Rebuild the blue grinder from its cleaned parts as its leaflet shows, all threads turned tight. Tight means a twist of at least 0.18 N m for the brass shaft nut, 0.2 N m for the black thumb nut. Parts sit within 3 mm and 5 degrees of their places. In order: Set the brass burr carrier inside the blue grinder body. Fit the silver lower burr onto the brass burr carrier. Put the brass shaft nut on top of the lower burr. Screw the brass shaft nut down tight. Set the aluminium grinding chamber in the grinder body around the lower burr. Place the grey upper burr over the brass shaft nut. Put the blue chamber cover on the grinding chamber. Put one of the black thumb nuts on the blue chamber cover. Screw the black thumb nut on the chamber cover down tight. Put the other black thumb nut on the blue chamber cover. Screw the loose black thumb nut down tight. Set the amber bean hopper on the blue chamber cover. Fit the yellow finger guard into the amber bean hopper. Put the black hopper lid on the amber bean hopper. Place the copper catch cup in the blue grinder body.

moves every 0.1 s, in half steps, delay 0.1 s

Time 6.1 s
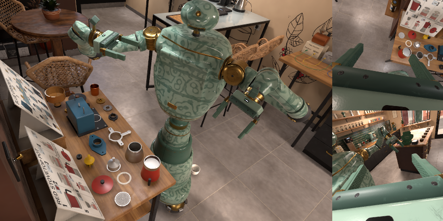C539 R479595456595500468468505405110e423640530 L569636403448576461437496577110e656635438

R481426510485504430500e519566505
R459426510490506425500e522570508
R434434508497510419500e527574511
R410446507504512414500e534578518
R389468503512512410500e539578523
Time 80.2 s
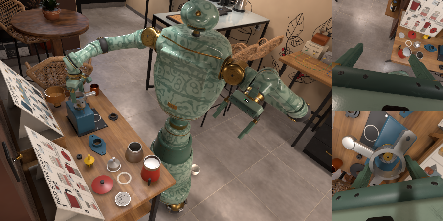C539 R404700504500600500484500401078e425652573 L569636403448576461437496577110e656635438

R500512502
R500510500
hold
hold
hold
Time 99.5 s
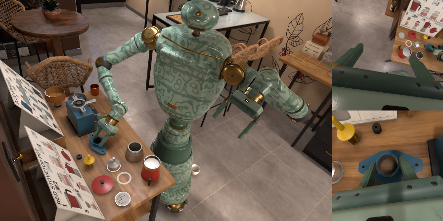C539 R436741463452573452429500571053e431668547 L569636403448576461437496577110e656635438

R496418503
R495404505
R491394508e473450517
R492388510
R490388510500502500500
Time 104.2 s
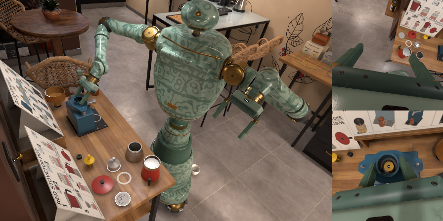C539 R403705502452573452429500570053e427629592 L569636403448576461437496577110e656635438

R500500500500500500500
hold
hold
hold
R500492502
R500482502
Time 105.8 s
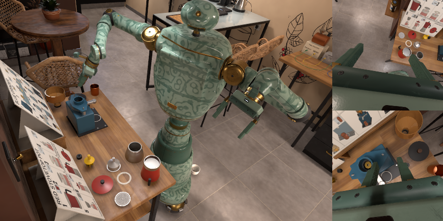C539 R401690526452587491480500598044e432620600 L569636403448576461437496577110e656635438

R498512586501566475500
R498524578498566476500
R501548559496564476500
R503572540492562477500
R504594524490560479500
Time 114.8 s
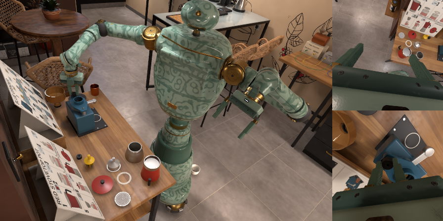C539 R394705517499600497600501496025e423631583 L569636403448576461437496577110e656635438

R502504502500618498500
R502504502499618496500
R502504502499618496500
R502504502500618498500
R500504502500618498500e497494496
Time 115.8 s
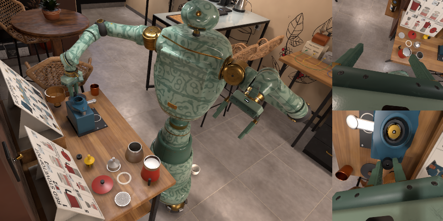C539 R394705516499600499443498418025e423630582 L569636403448576461437496577110e656635438

R500504502500570500500
hold
R500504502500506500500
hold
hold
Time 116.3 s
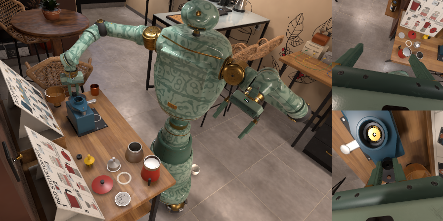C539 R394705516499600499410499457025e423630582 L569636403448576461437496577110e656635438

R500504502502500500511
hold
R500504502500500500500
hold
R502498500500492500500
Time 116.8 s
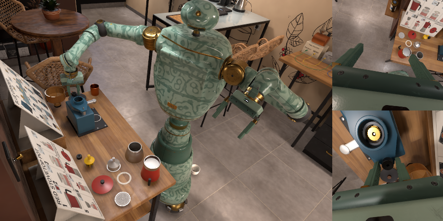C539 R394706517499600500410499457036e423631582 L569636403448576461437496577110e656635438

R502498500500452500500
R500498500500406500500
R500500502500384500500
R500500502498380500500
R500500500498378500500
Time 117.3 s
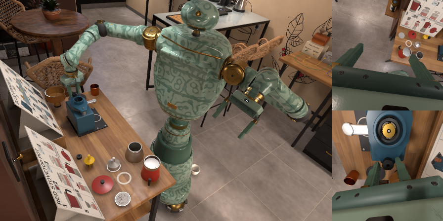C539 R394706517499600499446499416036e423631582 L569636403448576461437496577110e656635438

R500500500500378500500
R500500500500380500500
R500500502500382500500
R500498502500380502500e497494496
R500500502500380502500
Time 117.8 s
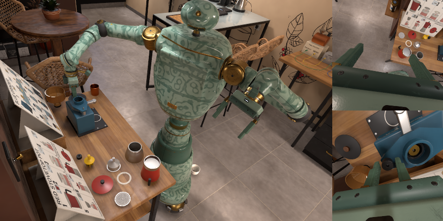C539 R394706517500600498552498414036e423631583 L569636403448576461437496577110e656635438

R500498500500378500500
R500500502502380500500
R500500500500380502500
R500500500500380502500
R500498500500378500500
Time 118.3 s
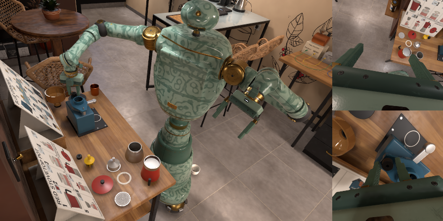C539 R394706517500600499600500508036e423631582 L569636403448576461437496577110e656635438

R500500500500380500500
R500500500498380502500
R500500500498380502500
R500498500500380500500
R500498500500380500500
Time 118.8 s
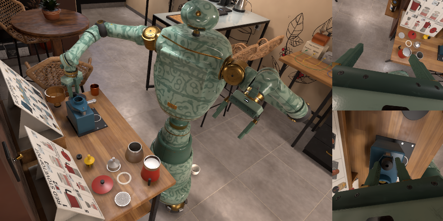C539 R394706517500600498537502593036e423632582 L569636403448576461437496577110e656635438

R500500500500380502500
R500500502500380502500
R500500502500380500500
R500498500500388500500
R500500500498428500500
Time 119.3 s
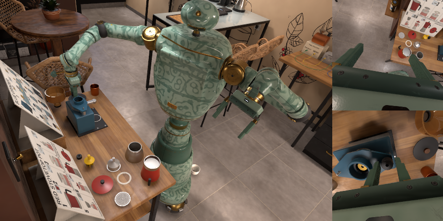C539 R394706517500600499434500575036e423633582 L569636403448576461437496577110e656635438

R502500500
R500500500500496500500
R500498500
hold
R500498500500500500464
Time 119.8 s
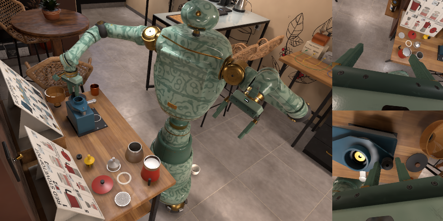C539 R394706517500600499413500550036e423633582 L569636403448576461437496577110e656635438

Re497492496
hold
hold
R500500502500510500500
R500500502500550500500
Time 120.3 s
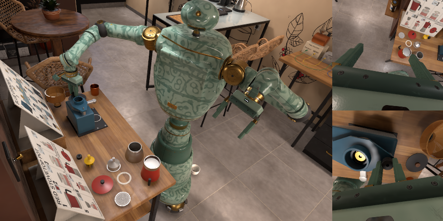C539 R394706517500600499413500550025e423632582 L569636403448576461437496577110e656635438

R500500502500594500500
R500500500500616500500
R500500500500620500500
R500500502500620498500
R500500502500620498500
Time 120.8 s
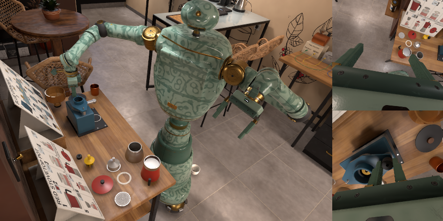C539 R394706517499600499475501597025e423632582 L569636403448576461437496577110e656635438

R500500502500622500500
R500500502500622500500
R500500502500622500500
R500500502500622500500
R500500502500620498500
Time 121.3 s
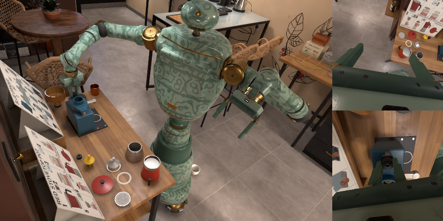C539 R394706516499600499576501565025e423632582 L569636403448576461437496577110e656635438

R500500502500620498500
R501500504500622498500
R501500504502622498500e497492496
R501500504502620498500
R503500504500620498500
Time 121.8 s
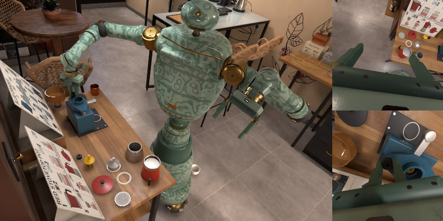C539 R394706516499600499592500461025e423631582 L569636402448576461437496577110e656635438

R503502504500620498500
R503502504500620498500
R502502502500620498500
R502502502500622498500
R502502502500622498500
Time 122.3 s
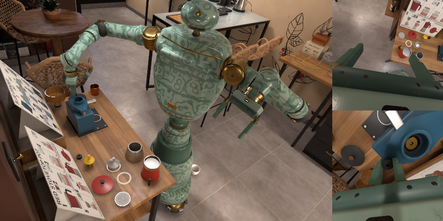C539 R394706517499600499507499400025e423631582 L569636403448576461437496577110e656635438

R502502502500620498500
R502502502500620498500
R502502502500612498500
R502502502500572498500
R502502502500528500500
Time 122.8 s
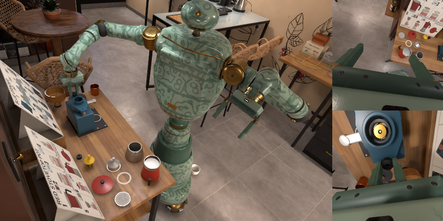C539 R394706517499600499415499448025e423631582 L569636403448576461437496577110e656635438

hold
hold
R502502502500498498511
hold
hold
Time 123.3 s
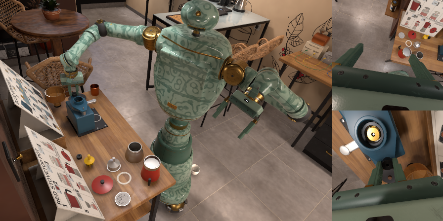C539 R394706517500600499409499459032e423631582 L569636403448576461437496577110e656635438

R500498500
R500498500500492502500
R500498500500450502500
R500500500500406500500
R500500500500384500500
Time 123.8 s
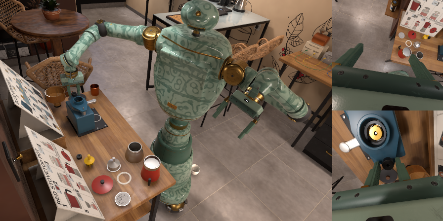C539 R394706517499600499416499446036e423631582 L569636403448576461437496577110e656635438

R500500500500380500500
R500498500500378500500e500496500
R500498500500380500500
R500498500498380500500
R502502502500380500500
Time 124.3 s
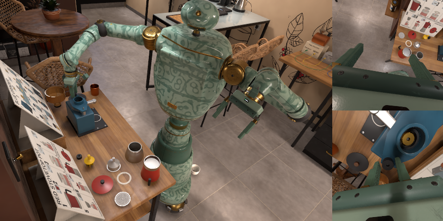C539 R394706517500600499509499400036e423631582 L569636403448576461437496577110e656635438

R500500500500378502500
R500500500500378502500
R500498500500378500500
R500498500500380500500
R500500500500380500500
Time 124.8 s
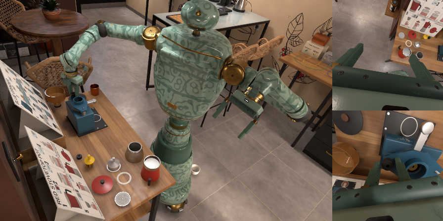C539 R394706517500600499593500464036e423632582 L569636403448576461437496577110e656635438

R500500500498380500500
R502500502498380500500e498494498
R500498502500378502500
R500498500500378502500
R500500500500380500500
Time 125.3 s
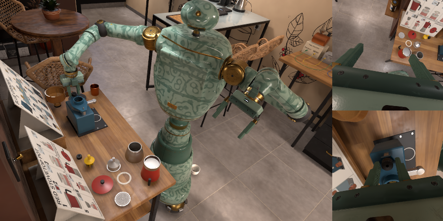C539 R394706517500600499574501567036e423631582 L569636403448576461437496577110e656635438

R500500500498380500500
R500500502498380500500
R500498500500380502500
R500498500500378502500
R500498500500380500500
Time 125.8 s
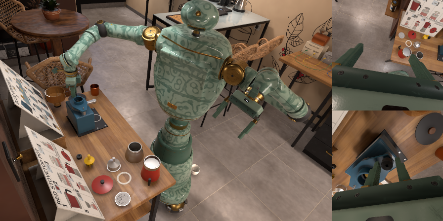C539 R394706517500600499473501596036e423632582 L569636403448576461437496577110e656635438

R500500502500388500500
R500500500498428500500
hold
R500500502500496500500
hold
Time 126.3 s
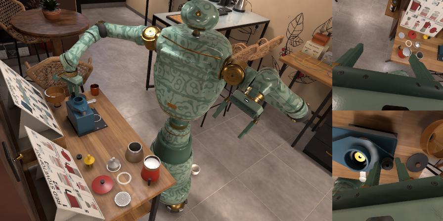C539 R394706517500600498414501550036e423632582 L569636403448576461437496577110e656635438

R500500500500500500465
hold
R500498500
hold
R500498500500508500500
R500498500500550500500
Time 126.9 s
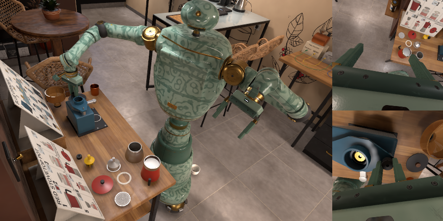C539 R394706517500600499414501550025e423632582 L569636403448576461437496577110e656635438

R500498500500596500500
R500498500500616500500
R500498500500620500500
R500498502500622498500
R500498502500620498500e497492496
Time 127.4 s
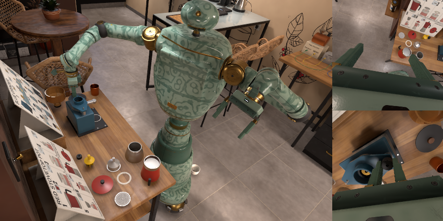C539 R394706517499600499475501597025e423632582 L569636403448576461437496577110e656635438

R498498502500620500500
R498498502500622500500
R498500502500622498500
R500500502500622498500
R500500502502622500500
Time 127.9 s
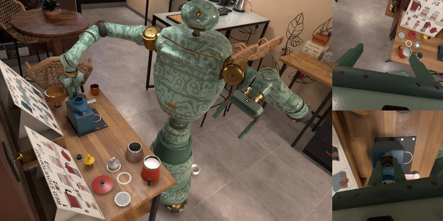C539 R394706516500600499575501566025e423631582 L569636403448576461437496577110e656635438

R501500504502620500500
R501500504500622498500
R501500504500622498500
R501500504502622498500
R503500504502620498500
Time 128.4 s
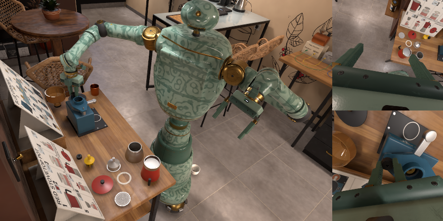C539 R394706516499600498592500461025e423631582 L569636402448576461437496577110e656635438

R503500504500620498500
R503500504500622498500
R503500504500622498500
R502500502500622498500e497492496
R502500502500622498500
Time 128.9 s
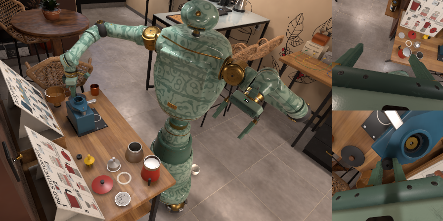C539 R394706517499600499506499400025e423632582 L569636403448576461437496577110e656635438

R502500502500622498500
R502500502500620498500
R502500502500612498500
R502500502500572498500
R502500502500526500500
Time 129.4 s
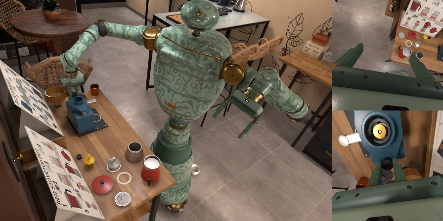C539 R394706517500600499414499449025e423631582 L569636403448576461437496577110e656635438

hold
R502500502500500500500
R502500500500500500512
hold
hold
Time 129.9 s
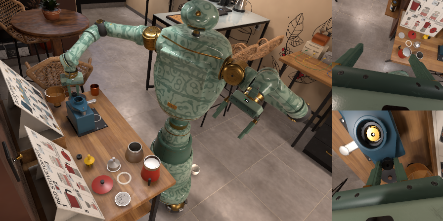C539 R394706517500600499409499459036e423631582 L569636403448576461437496577110e656635438

hold
R500498500500492500500
R500498500500450500500
R500500502500406500500
R500500502500384500500
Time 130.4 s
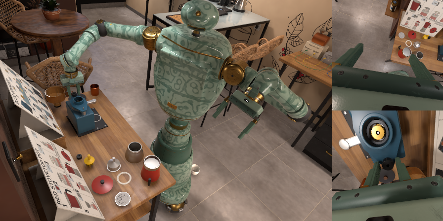C539 R394706517500600499421499439037e423631582 L569636403448576461437496577110e656635438

R500498500498380500500
R500498500498378500500
R500500500500378500500
R500500502500380502500
R500500500500380502500
